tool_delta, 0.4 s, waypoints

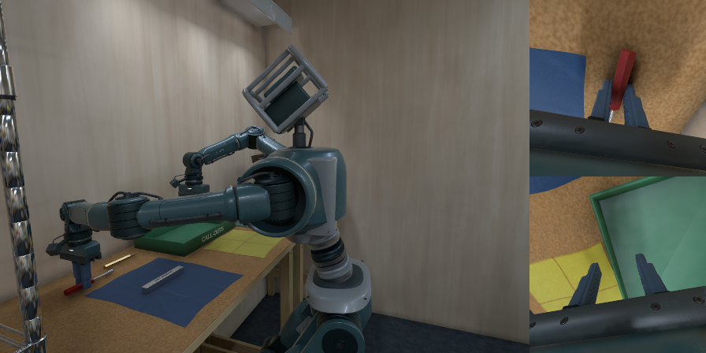R -268 313 1153, -2 100 -4, -90 0 44, 50. L -522 421 848, 0 100 0, -91 0 41, 17. Base. Camera 434, 0 14 99, 100 2 0

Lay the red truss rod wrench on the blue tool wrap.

R500500500501500500500 L476458456500500498491 B500500500
